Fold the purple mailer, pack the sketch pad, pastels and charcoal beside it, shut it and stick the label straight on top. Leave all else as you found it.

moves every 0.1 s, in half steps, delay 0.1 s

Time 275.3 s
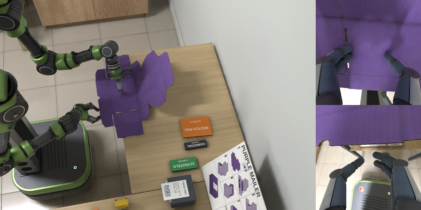C561 R433928474561572533533515407019t500482646i512518647m488519647e339873385 L462909508514599505518503402077t500548645i512454647m488453647e369881520

Rt500505500i500495500m500494500
Rt500505500i500495500m500494500 Lm500506501
Rt500505500i500495500m500494500
Rt500505500i500495500m500494499
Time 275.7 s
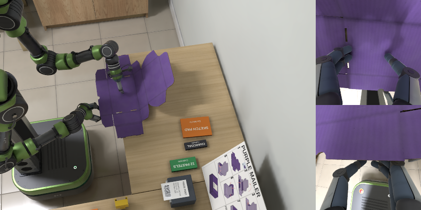C561 R436928474560572533533515407007t500488646i512512647m488512647e341875389 L462909508514599505518502402077t500548646i512454647m488453647e369881520

Rt500505500i500495500m500494499
Ri500495500
R504502502t500505497i500496498m500496498 Lt500501500
Rt500515492i500488495m500488495
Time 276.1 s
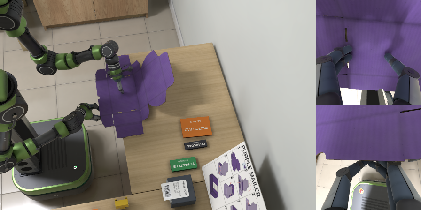C561 R436928474560572533533515407000t500494646i512507647m488506646e341875389 L462909508514599505518502402077t500548646i512454647m488453647e369881520

Rt500524485i500481490m500480490
Rt500523486i500482490m500481490 Lm500507501
Rt500515492i500488494m500487494
Rt500508496i500494497m500493497
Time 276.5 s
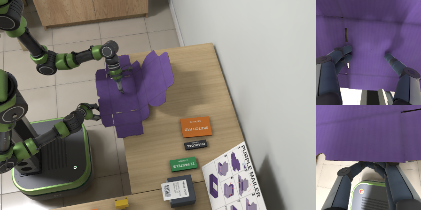C561 R437928474560572533533515407000t500499643i512503645m488502645e341875389 L462909508514599505518503402077t500548645i512454647m488453647e369881520

Rt500501499i500499499m500498499
R500494500t500497501i500502501m500501501
R494472500m500501500 Lm500507500
R488448502 Lt500500501
R486428501
R490422502 Lm500508501
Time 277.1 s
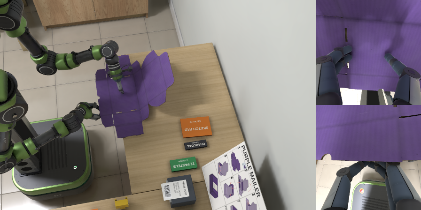C561 R436924474560572533533515407000t500496644i512505646m488504646e340874388 L462909508514599505518502402077t500548645i512454647m488453646e369881520

R500420502500502500500
R512420502
R526420505
R538426507
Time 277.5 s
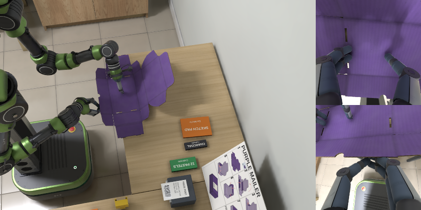C561 R435912475560573533532516407000t500496644i512505646m488504646e340874386 L462909508514599505518502402077t500548645i512454647m488453646e369881520

R552436510
R564448512
R574466515i500498499 Lt500499501m500508501
R578482515
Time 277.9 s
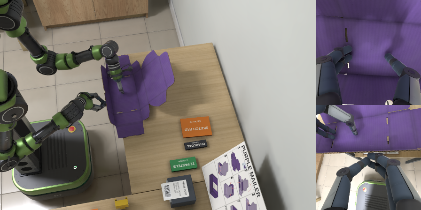C561 R441901476560573533532516406000t500496644i512506647m488504646e344877392 L462909508514599505519502402077t500548645i512454647m488454646e369881520

R576500515
R558508510 Lm500508501
R514504503 Lt500498501
R468500493
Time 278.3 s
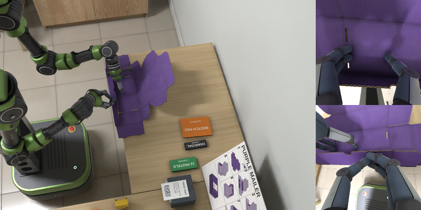C561 R453899478561572533532515406000t500496644i512504646m488504646e352880400 L462909508514599505519502402077t500548646i512454647m488454646e369881520

R434504488
R420516485
R422530485 Lt500497500
R432538488
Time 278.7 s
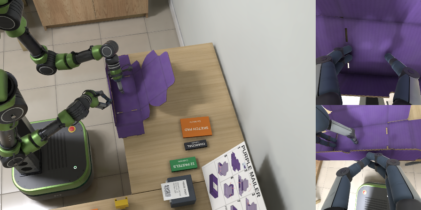C561 R446900477561572532532515406000t500496644i512504646m488504646e347878395 L462909508514599505519502402077t500548646i512454647m488454646e369881520

R454530490i500499500
hold
Lm500509501
hold
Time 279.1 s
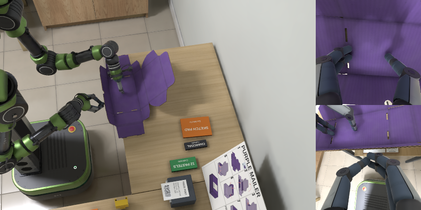C561 R437904475561572532532515406000t500496644i512505646m488504646e341875388 L462909508514599505519502402077t500548645i512454647m488453646e369881520

Lt500497501
hold
R509502478499502516500
R516502447501504538500 Lt500496501
R525500417500508558500 L494524502
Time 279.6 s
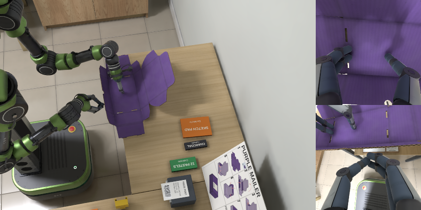C561 R437905473558575532531516406000t500496644i512505646m488504646e340875388 L462909508514599505519502402077t500548645i512454647m488453646e369881520

R530500399501510570500
R534500395499510572500
R538500395501508570500
R549496420502506552500
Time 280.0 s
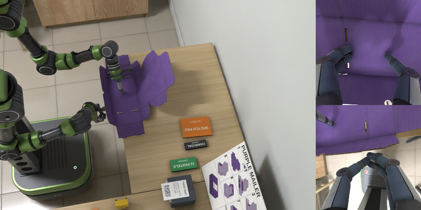C561 R441905458529590531518527405000t500496644i512505646m488504646e344878404 L462909508514599505519502402077t500548646i512454647m488454646e369881520

R564492452507502530500 Lm500510501
R575488487512500508500 Lt500495500
R580484509516498497500
R575486527522496489500
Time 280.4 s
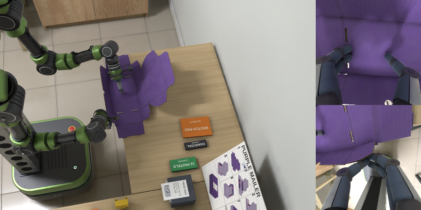C561 R450904450514592535512534407000t500496644i512505646m488504646e360882411 L462909508514599505519502402077t500548645i512454647m488454646e369881520

R567488542525494485500t500502499i500498499m500498499
R548490560525494483500t500510495i500491496m500491496
R529490573523496483500t500516491i500486493m500486494
R505494580519496485500t500519488i500484491m500483491 Lt500495501
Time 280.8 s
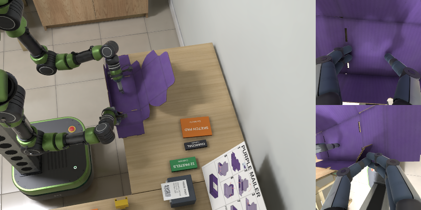C561 R460902457520586547518544412000t500498643i512504646m488503645e369883411 L462909508514599505519503402077t500547645i512454647m488453647e369881520

R485500580514496487500t500521487i500482490m500482490
R469508575508498490500t500522486i500481489m500480489 Lm500511501
R462512567t500523484i500480488m500479488
R479506531t500519487i500483490m500482490
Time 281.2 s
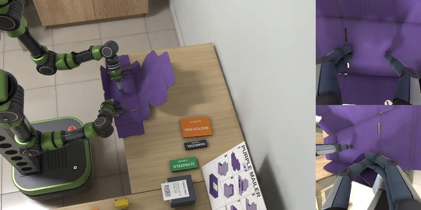C561 R458902470525580554523549416000t500502641i512502645m488501645e366883411 L462909508514599505519502402077t500548645i512454647m488453647e369881520

R511498484t500513491i500488493m500488493
R532492443498502504500t500507495i500493496m500493496 Lt500494501
R537494417492502510500t500501499i500498499m500498499
R528496401485504515500t500495502i500503501m500502501
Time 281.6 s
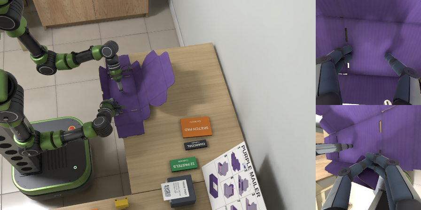C561 R459902468525581554523549416000t500501641i512502645m488501645e365883411 L462909508514599505519502402077t500548646i512454647m488454647e369881520

R520498389481504517500t500495502i500503501m500503501
R542500401487504514500i500503501
R581502427500504508500t500496501 Lm500511501
R620504460514502501500m500502501
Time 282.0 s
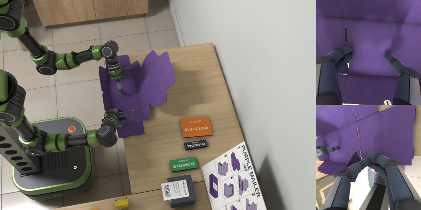C561 R464901451519586547517545412000t500498642i512504646m488503646e372883412 L462909508514599505519502402077t500548646i512454647m488453647e369881520

R643506487524500497500t500496501 Lm500512500
R650508503530500493500m500503501
R652510512530500493500i500502501 Lt500494500
R641512523524500493500
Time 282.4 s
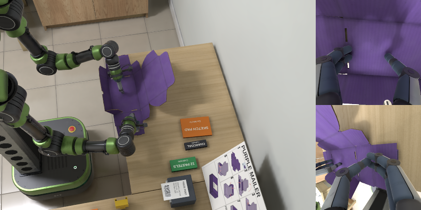C561 R486902449520579558518555419000t500497642i512505646m488503646e391881410 L462909508514599505519502402077t500548646i512454647m488453647e369881520

R625516537516502495500t500497501 Lt500493500
R586514555
R542510570504502498500t500506497i500494497m500494497
R492500558500502498500t500518490i500485492m500485492
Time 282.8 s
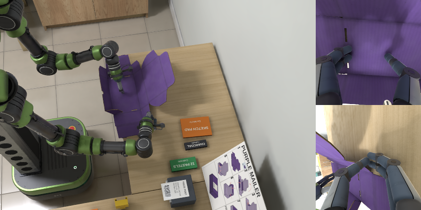C561 R505905455522573565519562424000t500494643i512506646m488506646e409875409 L462909508514599505519502402077t500547645i512454647m488453646e369881520

R455488528498502496500t500526482i500478487m500478487
R430480503496502494500t500520487i500483490m500483490 Lm500513501
R418478493494502494500t500511494i500489495m500489495
R414482505492502494500t500513492i500488493m500487493 Lt500493501
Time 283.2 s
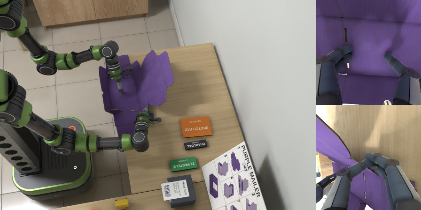C561 R499902460524573564519561423000t500502639i512501644m488501644e405877411 L462909508514599505519502402077t500547645i512454647m488453646e369881520

R415490523492502492500t500518488i500483490m500482490 Lm500514501
R426494547490502488500t500519487
R440496566489504486500t500519488i500482490 Lm500514500
R459502581487504484500t500519488m500482490
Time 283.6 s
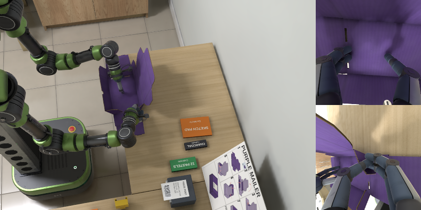C561 R487900463529574560521557420000t500502639i512501644m488501644e391881412 L462909508514599505519502402077t500547645i512454647m488453647e369881520

R477506587487504486500 Lm500514500
R495514586490504488500m500481490
R509522578t500519488 Lm500514500
R509514540t500516491i500485492m500484491
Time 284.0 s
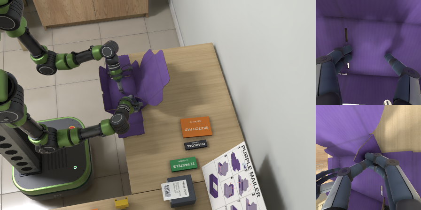C561 R483901476536576554523549416000t500503640i512501644m488501644e384882414 L462909508514599505519502402077t500548646i512454647m488453647e369881520

R498498490t500517490i500484492m500483491
R492484446504498504500t500514491i500487493m500486492
R493482422508496510500t500508495i500491496m500491495
R507488416511496514500t500502498i500496498m500495498 Lm500514500
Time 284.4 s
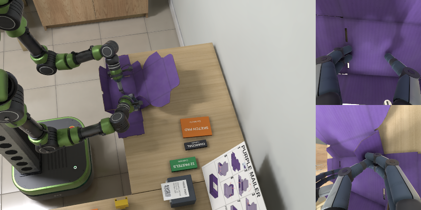C561 R483901475536575555523550416000t500503641i512501644m488501645e384882414 L462909508514599505519502402077t500548646i512454647m488454646e369881520

R521498415513494516500t500497501i500501500m500501500
R535498407511494516500t500494502i500504501m500503501 Lt500492500
R544490398510496512500
R537488411506498508500t500495502i500503501
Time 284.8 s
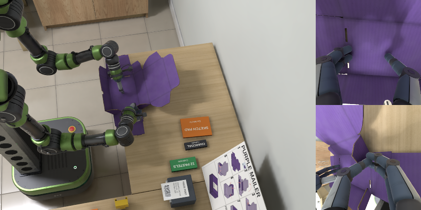C561 R486900461528574561521557421000t500500641i512504645m488503646e388881412 L462909508514599505519502402077t500548645i512454647m488454646e369881520

R524490443t500495502
Rm500502501 Lt500492501
Rt500495502 Lt500492501
hold
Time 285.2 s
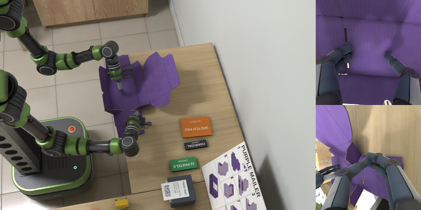C561 R490899452526573563520560422000t500499641i512504646m488504646e394880410 L462909508514599505519502402076t500547645i512454647m488454646e369881520

Rt500495502
R486502499496500494500i500503501
R446504492487504476500t500495502
R402508486476510453500
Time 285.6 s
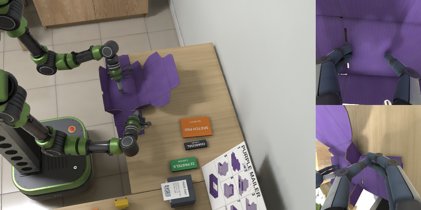C561 R490899451527574562521558422000t500499641i512505646m488503646e394880410 L462909508514599505519502402076t500547646i512454647m488454646e369881520

R369510481466512439500m500503501 Lm500514501
R359510479462516433500
R361510479462522435500t500499500i500499500m500500499
R371516481464526439500t500512494i500489495m500489495
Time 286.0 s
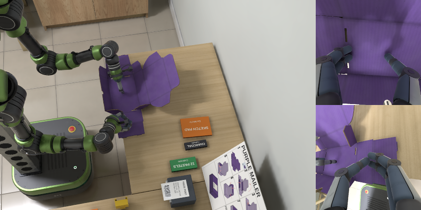C561 R471901448554570546530535411000t500494643i512507646m488506647e366883412 L462909508514599505519502402076t500547646i512454647m488454647e369881520

R385534484468524447500t500517490i500485492m500485492
R402558486473516459500t500516491
R428584491483508475500t500507497i500493497m500493497 Lm500513500
R456598498490502488500t500500501i500499500m500499500
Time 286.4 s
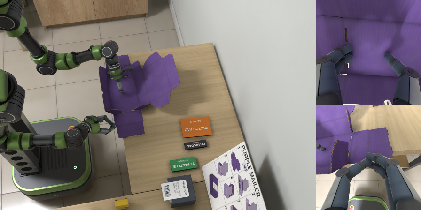C561 R453906445577557527525511404000t500500640i512503644m488502645e331874411 L462909508514599505519502402076t500548646i512454647m488455647e369881520

R490594508496494496500t500495503i500503502m500503502 Lt500491500
R517580515498490498500
R547552522500488500500 Lm500512500
R559530522500490500500
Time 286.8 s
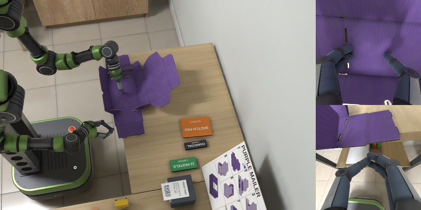C561 R451921446579555528528507404000t500496642i512505646m488505647e327872409 L462909508514599505519502402076t500547645i512454647m488455647e369881520

R547512518
hold
hold
Rt500500501
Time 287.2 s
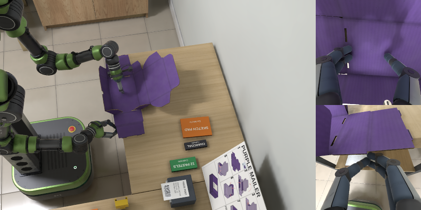C561 R458923449578555530532508405000t500495643i512506646m488505647e336876409 L462909508514599505519502402075t500547645i512454647m488454647e369881520

Ri500499500m500499500 Lt500493501
Rt500507497i500494497m500494497
R502478502508492506500t500508496i500493496m500493496
R504450502516482511500t500501500i500498499m500498499
R508434498525468519500t500498501i500500501m500501500
R510436496531452523500 Lm500512500
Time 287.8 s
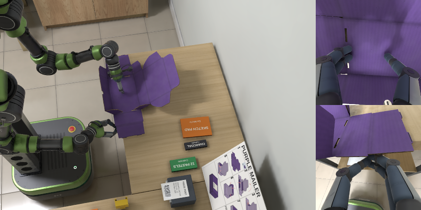C561 R458920449575556535535511407000t500497642i512504646m488504646e337877410 L462909508514599505519502402076t500547646i512454647m488454647e369881520

R516440497537444529500 Lm500511500
R520440503541440538500t500507497i500494497m500493497 Lt500493500
R521434519534450543500t500518489i500485491m500484492 L494524502
R521430541522464549500t500526482i500478486m500477486 Lm500511501
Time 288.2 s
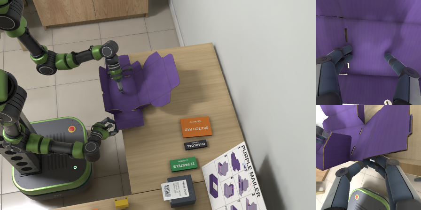C561 R459911450554556563554534423000t500496643i512504647m488504646e354881414 L462909508514599505519502402075t500547646i512454647m488455646e369881520

R518434565506482550500m500478487
R515446585492496550500t500521486i500481489 Lm500510501
R513464593482504545500t500520488m500481489 Lt500496501
R509480588481506539500t500519488i500483490m500482490 Lt500497501
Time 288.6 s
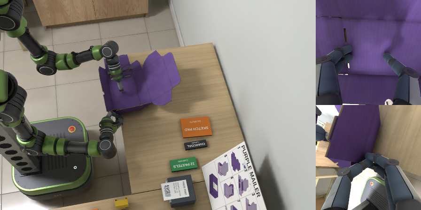C561 R461901458528561574553555435000t500502639i512501644m488500644e370883412 L462909508514599505520502402073t500544645i512454647m488455646e369881520

R504492542491504518500t500513491i500487493m500487493
R497500482506498492500t500508495i500492496m500491495 Lt500498501
R492514436517496469500t500502498i500497499m500495498 Lm500510501
R489530414520494459500t500496502i500502501m500501501 Lt500499501
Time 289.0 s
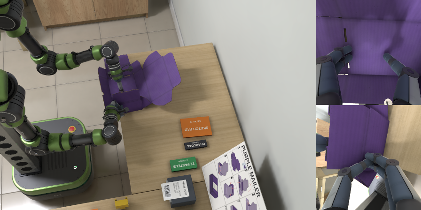C561 R462898467519570568543557430000t500503640i512501644m488501645e374883412 L462909508514599505520502402073t500544645i512454647m488455647e369881520

R487542417516498457500t500493503i500504502m500503502 Lm500509501
R487548427505502462500m500503501 Lt500499501
R469540425481506473500i500503501 Lm500508501
R445524416452510488500 Lt500500501
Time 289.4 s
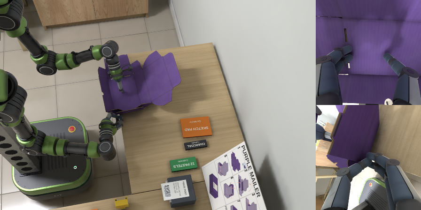C561 R461903453533557575557551436000t500499641i512504646m488503646e367883412 L462909508514599505520502402073t500545646i512454647m488455647e369881520

R441510426448510498500m500503501 Lm500507501
R458502450462508503500t500495502i500503501 Lt500501500
hold
Rt500494501 Lt500501500
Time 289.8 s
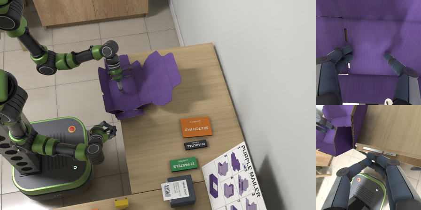C561 R453907441539571559556532424000t500499641i512504646m488504646e358882415 L462909508514599505520502402074t500546646i512454647m488456647e369881520

Lt500501500m500506501
Lm500505501
R500498502t500499501i500499500m500501500 L492522500t500502500
R500488502t500511495i500490496m500491496e502490500 L492512500m500504501e492492500
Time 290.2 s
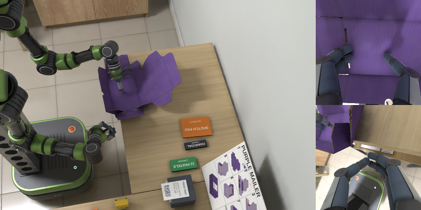C561 R452907440539572557555530422000t500494642i512507647m488506647e357882415 L462909508514599505520503402074t500546645i512454647m488456647e369881520

R500472502t500513494i500489495m500489495e502474500 L492498500e490476500
R500454500e502458500 L492476500t500502501e492458500
R498438500t500503499i500497498m500497498e502448500 L494450500m500503500e496448500
R498434500t500497502i500502501m500502501e502444500 L496436500m500498499e500444500
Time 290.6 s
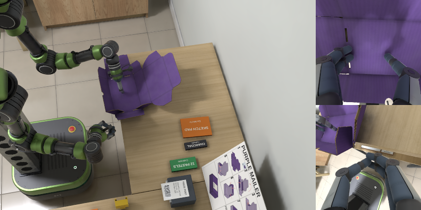C561 R453903440539573557555531422000t500498641i512503645m488503646e357879415 L462908508513599506519503402074t500547645i512454647m488458647e369878520

R496436500t500497502i500502501e502444500 L496434500t500499500m500496499e502442500
R498440500e502444500 L498440500m500495500e502444500
R498446500e502444500 L498446500m500497500e500444500
R500446500e502444500 L498444500m500498500e500444500
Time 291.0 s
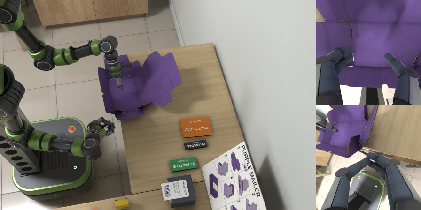C561 R453893440539573557555531423000t500496642i512505646m488505647e357870415 L461898508513599506519503402075t500547646i512454647m488456647e369869520

R498446500m500499500e502444500 L498446500e500444500
R498452500e500444500 L498452500e498444500
R498466500t500500501e500454500 L498468500e498454500
R498484500i500499500
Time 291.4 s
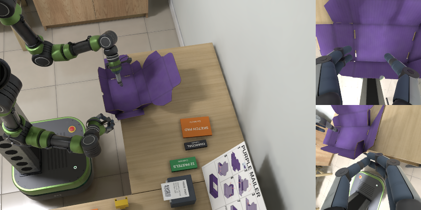C561 R453884440539573557555531423000t500496643i512505646m488505647e357861415 L461890508513599506519503402076t500547646i512454647m488454647e369860520

hold
Rm500499499
Ri500499499
Rm500498499
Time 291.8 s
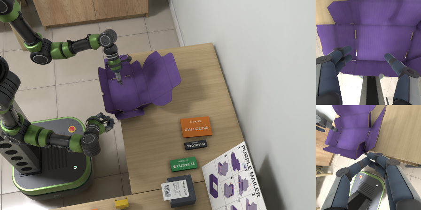C561 R453882440539573557555531423000t500496643i512505647m488505647e357857415 L461888508513599506519503402076t500547646i512454647m488454647e368857520

Ri500499499
Rt500501500 B500501501
Ri500498499 B497508510
B493516521
B492519524
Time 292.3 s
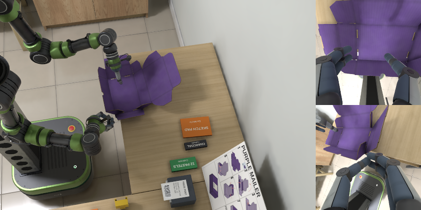C561 R453883443538572558557531424000t500497643i512505646m488505647e357857416 L460888511512599506521504402076t500547646i512454647m488454647e367857521

B495513515
hold
hold
Rm500498499
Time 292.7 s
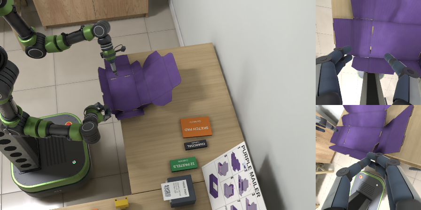C561 R449882454536573558560530425000t500497643i512505646m488505647e356857422 L454888522513599506525502403076t500547646i512454647m488454647e361857528

hold
hold
hold
hold
